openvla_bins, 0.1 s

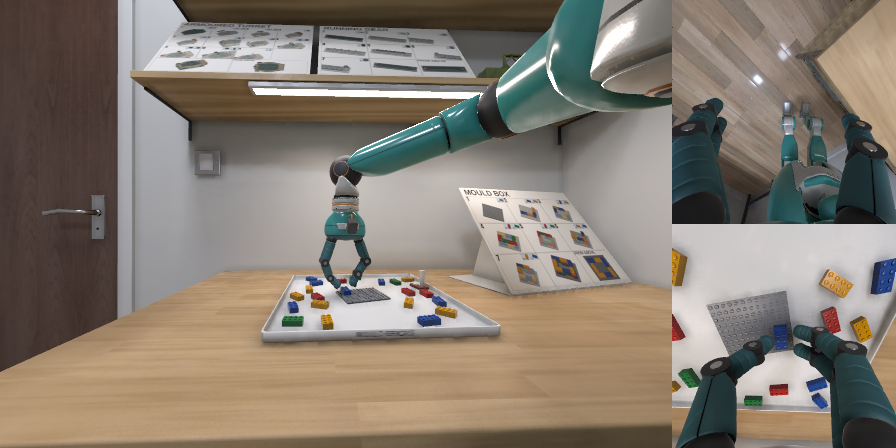R 18 121 489, -1 100 -1, -98 -2 -19, 21, tips 0 -20 146, 12 18 147, -12 18 147. L -377 -59 59, 0 100 0, 70 0 72, 126, tips 0 75 145, 12 -74 147, -12 -74 147. Base. Head -46 0. Camera 160, 0 -100 0

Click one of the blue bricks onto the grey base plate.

128 131 128 128 127 128 42 128 128 128 128 128 128 128 128 128 128 128 128 128 128 128 255 128 128 128 128 128 128 128 128 128 128 128 128 128 128
